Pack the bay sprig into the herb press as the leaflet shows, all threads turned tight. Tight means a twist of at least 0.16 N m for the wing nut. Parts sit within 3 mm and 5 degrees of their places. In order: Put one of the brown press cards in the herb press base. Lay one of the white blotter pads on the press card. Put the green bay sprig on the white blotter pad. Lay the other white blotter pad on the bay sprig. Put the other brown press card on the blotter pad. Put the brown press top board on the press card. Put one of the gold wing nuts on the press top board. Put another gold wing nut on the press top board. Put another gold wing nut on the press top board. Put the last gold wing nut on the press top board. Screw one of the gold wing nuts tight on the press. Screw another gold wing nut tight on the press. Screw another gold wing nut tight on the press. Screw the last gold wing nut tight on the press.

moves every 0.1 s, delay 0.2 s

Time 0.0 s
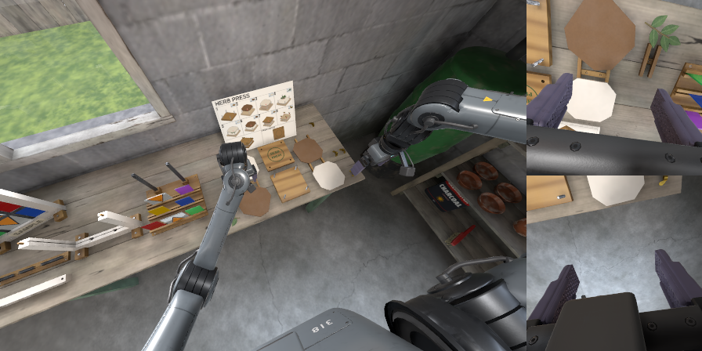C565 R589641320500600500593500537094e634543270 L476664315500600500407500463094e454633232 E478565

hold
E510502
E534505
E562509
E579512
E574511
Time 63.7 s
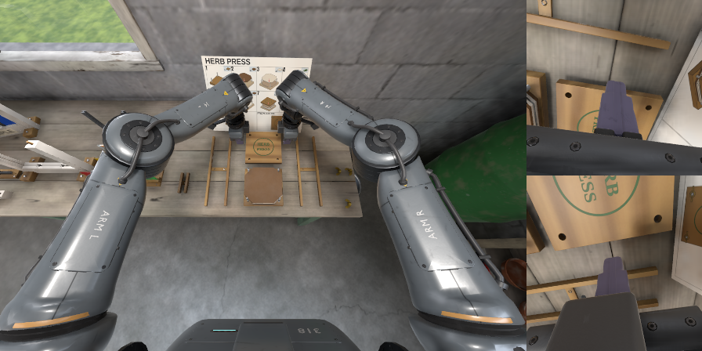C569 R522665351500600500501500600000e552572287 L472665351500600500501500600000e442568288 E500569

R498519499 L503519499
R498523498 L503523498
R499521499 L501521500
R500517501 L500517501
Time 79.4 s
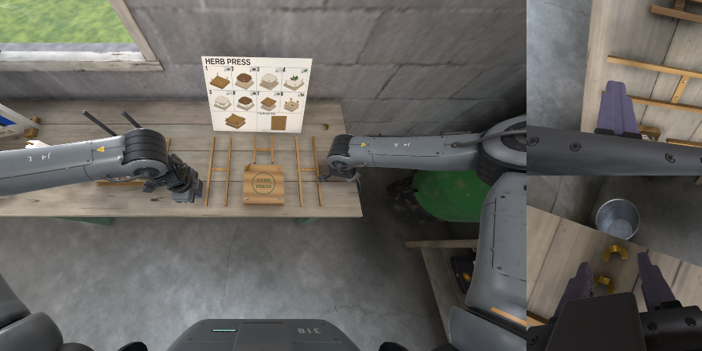C569 R586670320550582529550500413055e596558278 L439651288500600500501500600000e377554264 E500569

R509515506e510519496
R511518506e511521495
R510516506e508518495
R507512504e506514496
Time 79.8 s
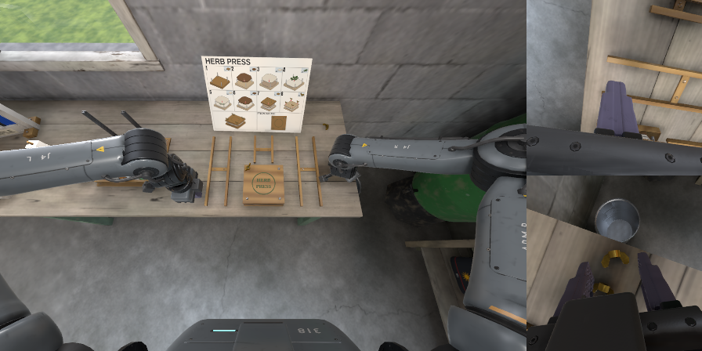C569 R589674321550582529550500413055e598563278 L439651288500600500501500600000e376554264 E500569

R505507503
R503504502
hold
hold
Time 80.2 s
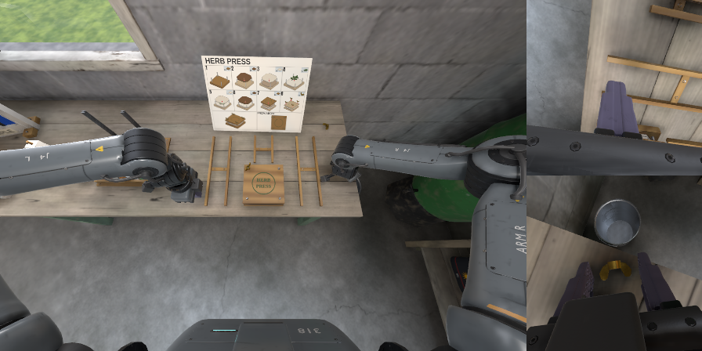C569 R592678323550582529550500413055e601568276 L439650288500600500501500600000e376554264 E500569

R500500500500500500460
R500500500500500500460
R500500500500500500460
hold
R500500500500500500460
R500500500500500500490
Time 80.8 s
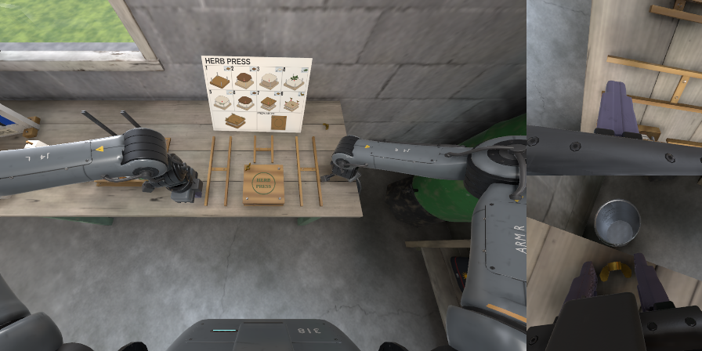C569 R592678323550582529550500413040e601568276 L439650288500600500501500600000e376554264 E500569

R500500500500500500490
R500500500500500500490
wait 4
R500491500
R497482499
R487478496498500504500
R474480492495501509500
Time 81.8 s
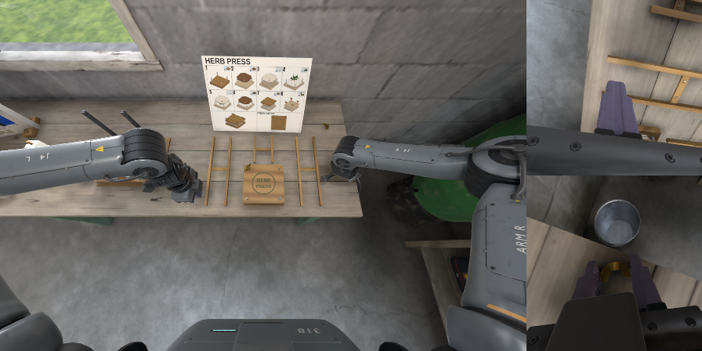C569 R592678323550582529550500413037e602567276 L439650288500600500501500600000e376554264 E500569

R460486487492502515500
R448491484490503519500
R444494482489503520500
R443494482488502520500
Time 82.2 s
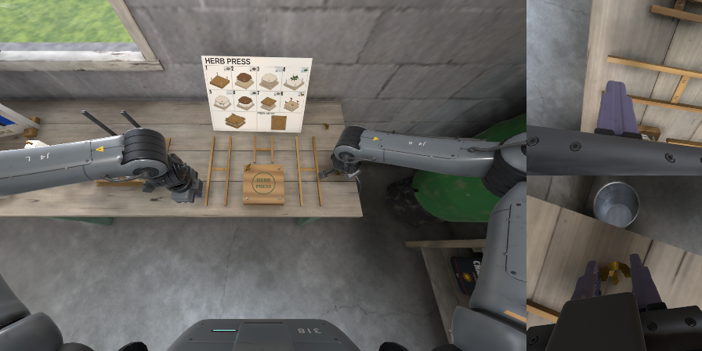C569 R581668319539589523548501413037e604562274 L439650288500600500501500600000e376554264 E500569

R443494482488501521500
R442493482488501521500
R442493482488501521500e498506502
R442492482488501521500e497508502
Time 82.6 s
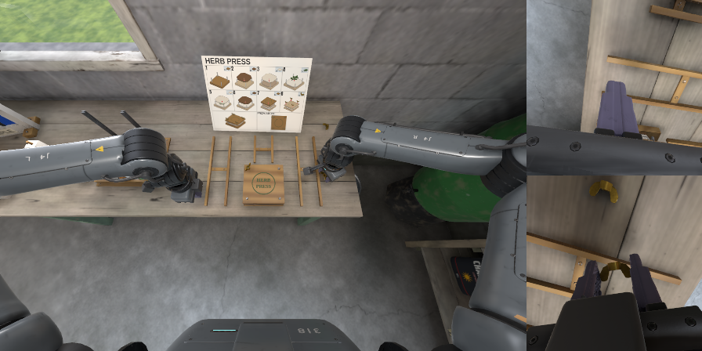C569 R556665312511599506545500411037e604562274 L439650288500600500501500600000e376554264 E500569

R443491482489501521500e498510501
R443491482489500521500
R443491482488499522500
R442490482488499522500
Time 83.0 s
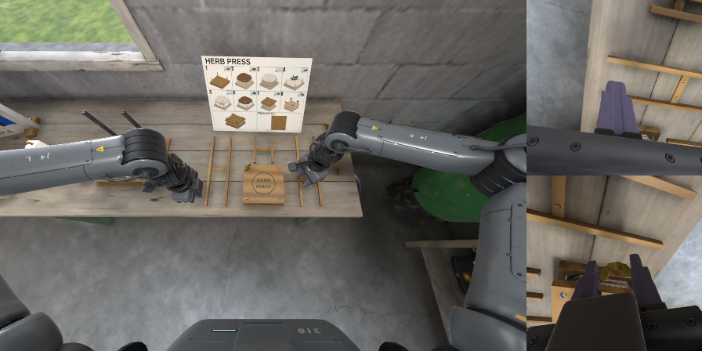C569 R534662305484598491544499410037e603566275 L439650288500600500501500600000e377554264 E500569

R443489482489499521500
R444489483489499521500
R444489483489498522500
R448489484490498521500
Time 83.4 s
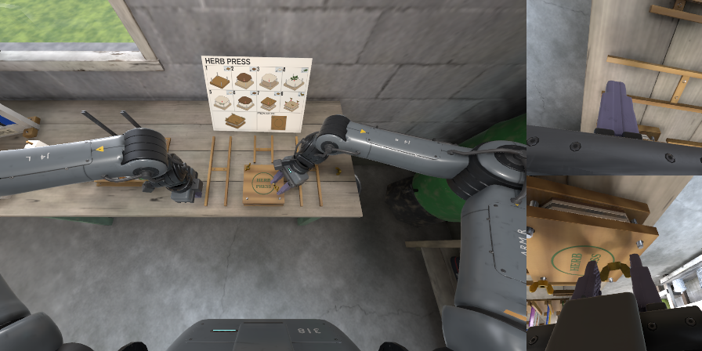C569 R506657296451583472546498411037e599574276 L439650288500600500501500600000e376554264 E500569

R462495489493499515500
R478501494496500509500
R490503497
R496502498500500502500
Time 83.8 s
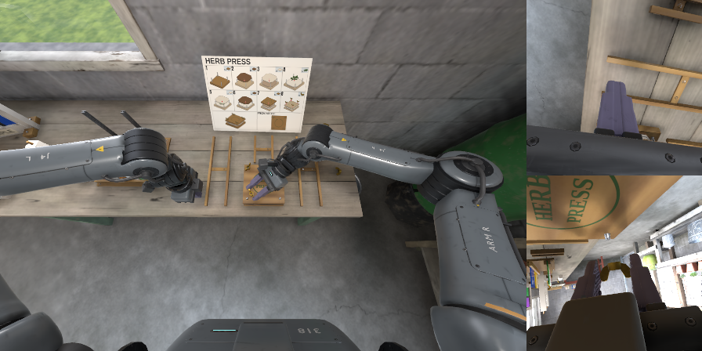C569 R485653290432561460549499413037e593585277 L439650288500600500501500600000e377554264 E500569

R498501499
hold
hold
hold
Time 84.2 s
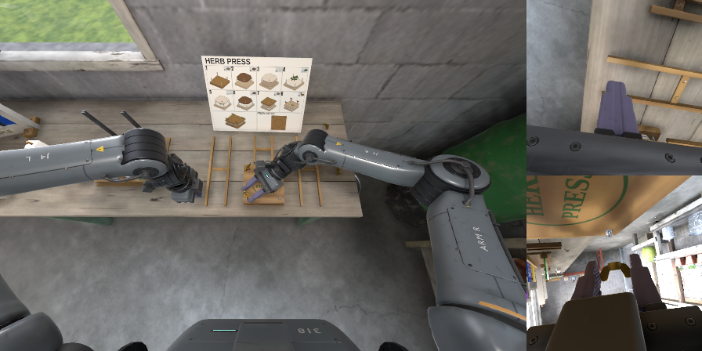C569 R482654289429558460549500413037e592587277 L439650288500600500501500600000e376554264 E500569

R500509500
R500517500
R499517500
R500513500
